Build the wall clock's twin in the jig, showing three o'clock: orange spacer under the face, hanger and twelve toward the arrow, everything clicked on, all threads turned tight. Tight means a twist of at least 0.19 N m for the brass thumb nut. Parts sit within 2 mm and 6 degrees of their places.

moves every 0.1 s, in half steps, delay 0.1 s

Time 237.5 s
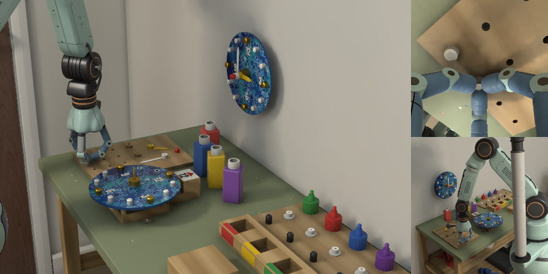C524 R427693638500600500578500437007t500488632i510506633m491505632e412550608

R502476499t500504498i496497497
R505458497i496496496m504497497
R512442489t500505497i495496496m505497497
R530432476i494495495m505496496
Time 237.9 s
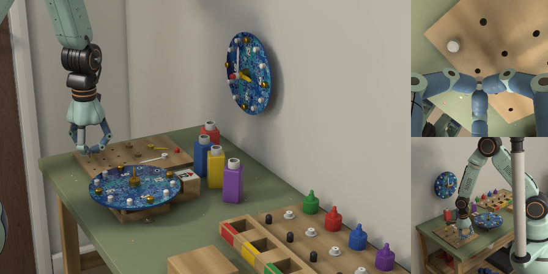C524 R428688638500600500578500437007t500488632i510506632m491506632e411546605

R547430462t500506496m506496496
R563440448t500507496i493495494m507496495
R572452441t500507495i492494493m507495494
R577466438
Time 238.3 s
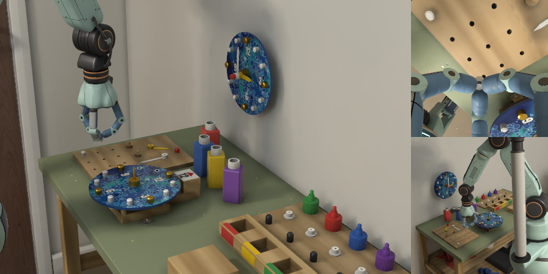C524 R439672628500600500578500437006t500488632i510506632m491506632e408538592

R579476437t500508494i491493492m509494493
R575490437
R570500442
R555514455
